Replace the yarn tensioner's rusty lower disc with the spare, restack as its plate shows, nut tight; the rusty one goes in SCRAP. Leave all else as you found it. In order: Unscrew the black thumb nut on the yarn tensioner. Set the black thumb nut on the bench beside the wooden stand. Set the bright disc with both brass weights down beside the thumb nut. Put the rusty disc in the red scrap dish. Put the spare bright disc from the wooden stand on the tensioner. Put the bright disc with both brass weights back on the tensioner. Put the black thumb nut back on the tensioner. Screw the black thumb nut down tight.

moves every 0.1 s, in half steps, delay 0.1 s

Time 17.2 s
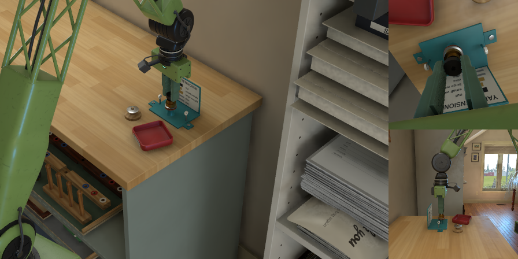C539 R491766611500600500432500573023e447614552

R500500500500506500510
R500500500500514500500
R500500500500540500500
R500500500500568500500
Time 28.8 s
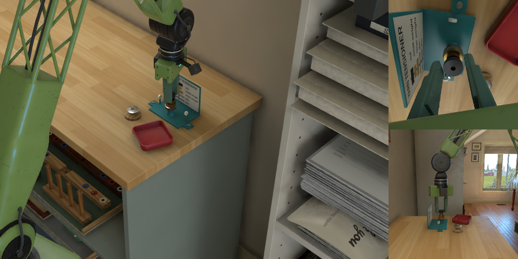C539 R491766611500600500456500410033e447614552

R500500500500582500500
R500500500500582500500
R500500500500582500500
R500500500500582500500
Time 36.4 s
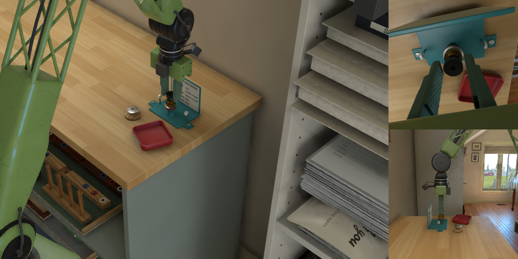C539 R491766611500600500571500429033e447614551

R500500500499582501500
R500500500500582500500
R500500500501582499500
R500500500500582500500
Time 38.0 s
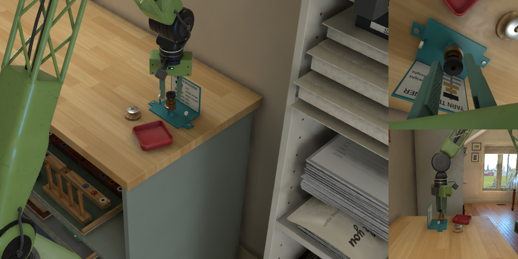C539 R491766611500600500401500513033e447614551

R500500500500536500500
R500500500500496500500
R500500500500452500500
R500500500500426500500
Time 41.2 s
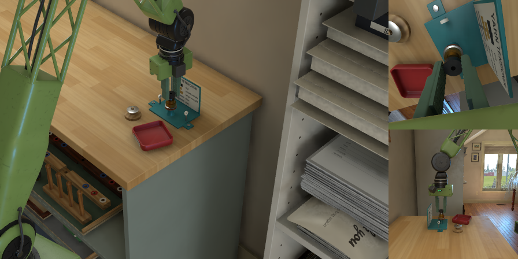C539 R491765611500600500574500567024e447614551

R500496500500420500500
R500496500500420500500
R500498500500420500500
R500500500500444500500
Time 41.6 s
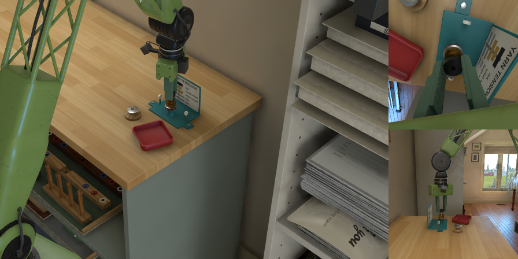C539 R491765611500600500522500598024e446614551

R500500500500478500500
R500500500500496500500
hold
hold
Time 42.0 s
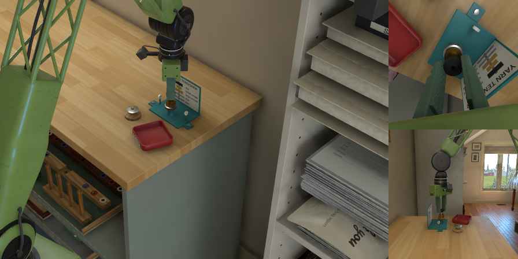C539 R491765611500600500497500600024e446614551

R500492500
R496478501500502500500
R484474507500512500500
R470480513500524500500
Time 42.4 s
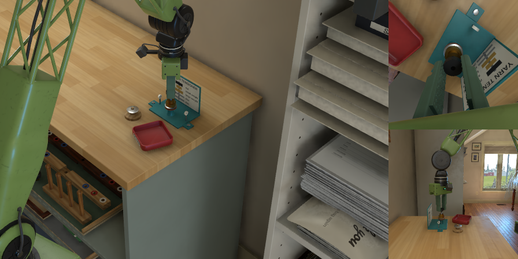C539 R490762612500600500497500600024e445613550

R463488517500532500500
R460494517500534500500
R459498519501534501500
R458498517501534501500
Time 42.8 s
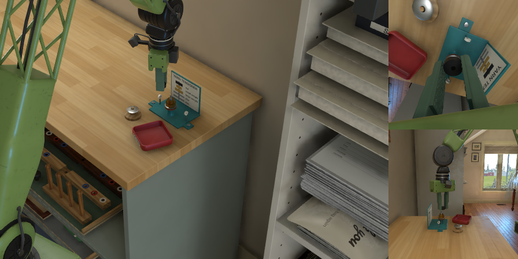C539 R483759615500600500519500598024e440611549

R458498517499536501500
R459500519499536501500
R459502519500534500500
R459504519500534500500
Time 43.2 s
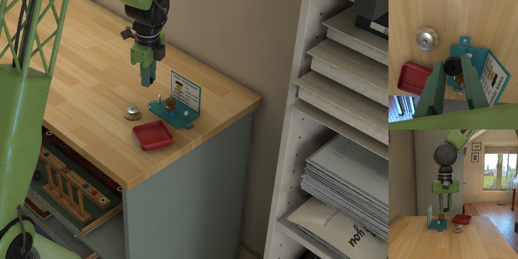C539 R474759619500600500545500589024e436611551

R460508517500534500500
R462512516501534501500
R465518516501534501500
R468524516500534500500
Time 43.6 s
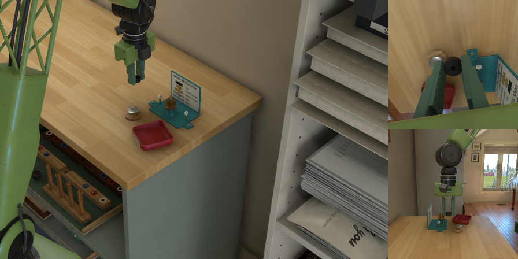C539 R465761623500600500567500575024e432611554

R472532514500534500500
R476536510500534500500
R483540506500534500500
R487542504500534500500
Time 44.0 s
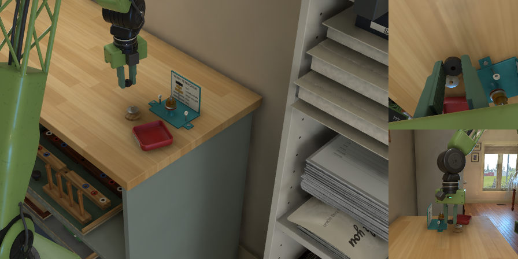C539 R459767626500600500584500555024e430613560

R493542504500532500500
R496544501500528500500
R500538500500518500500
R500528500
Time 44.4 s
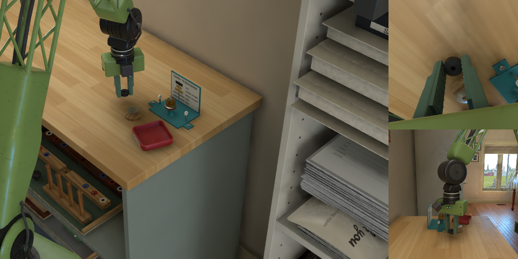C539 R457777626500600500594500533024e432618567

R500516500
hold
hold
R500500500500500500510
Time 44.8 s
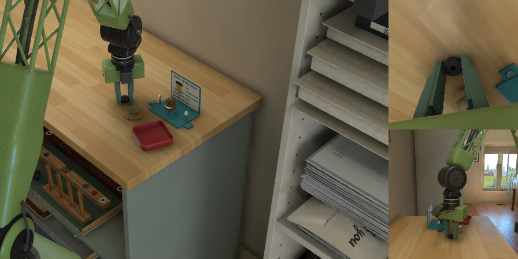C539 R457781626500600500595500530024e434620570

hold
hold
hold
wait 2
R500482500
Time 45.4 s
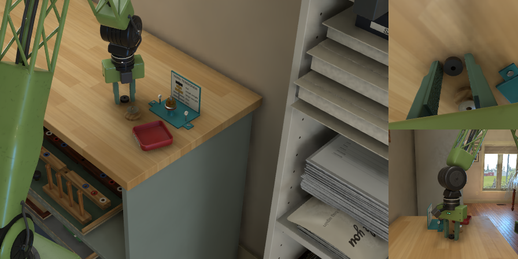C539 R457781626500600500595500530034e434620570

R500462500500502500500
R501450499500514500500
R507450499500528500503
R513450493500534500500
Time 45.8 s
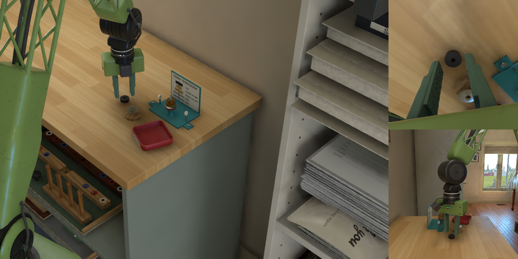C539 R457774626500600500597500526034e432616565

R521452490500536500500
R530458487500536500500
R538466484500536500500
R544478481500536500500
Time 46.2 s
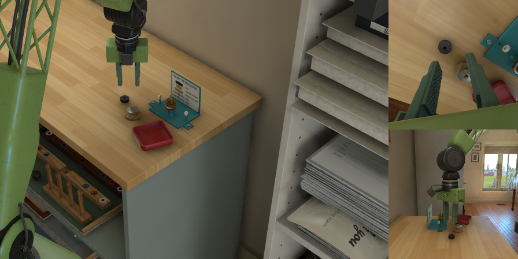C539 R462764624500600500600500499037e431612557

R548486480500536500503
R549492479500536500500
R549496479500536500504
R549500479500536500500
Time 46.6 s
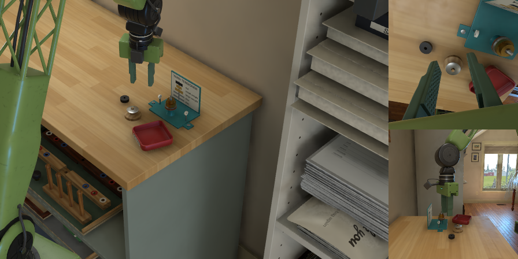C539 R472760620500600500596500472040e435611552

R549502479499536499500
R551504477499536499500
R549506479500536500500
R545514480500536500500
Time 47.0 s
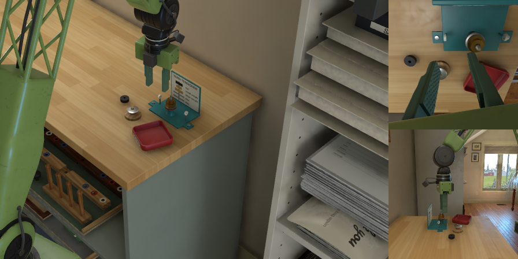C539 R483760615500600500585500447042e440611550

R538522481500532500503
R524540490500518500500
R507550496
R500546500
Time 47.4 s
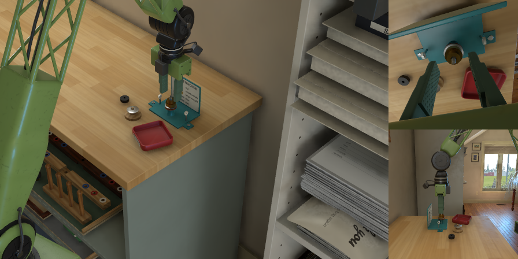C539 R491766611499600500571501429045e447614551

R500528500
R500514500
hold
hold
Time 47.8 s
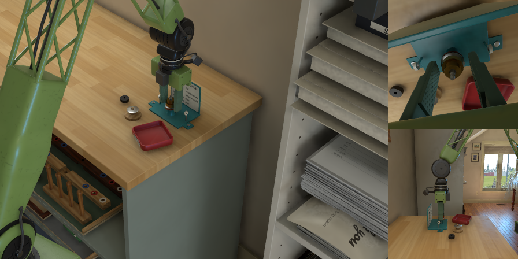C539 R491773611500600500571500429045e450617556

R500500500500502500480
hold
hold
hold
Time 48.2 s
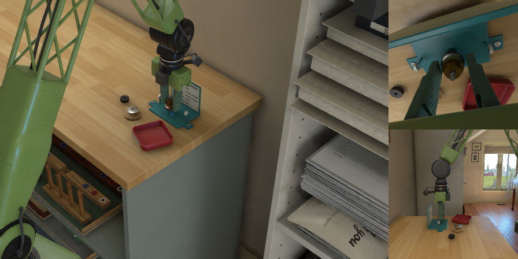C539 R491773611500600500570500429034e450617556

hold
hold
R500486500
R500472500
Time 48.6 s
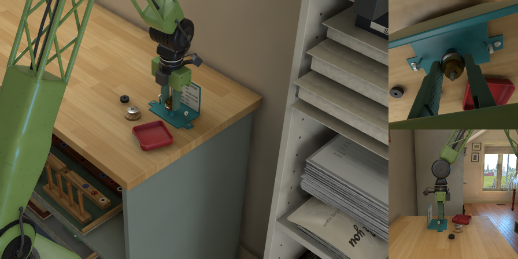C539 R491773611500600500570500429033e450617556

R500464500
R500464500
R500464500
R500470500
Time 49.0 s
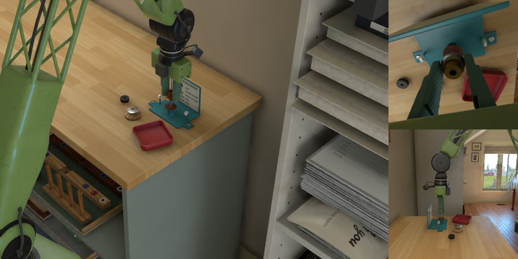C539 R491765611500600500570500429033e447614552

R500484500
hold
hold
hold
R492492509
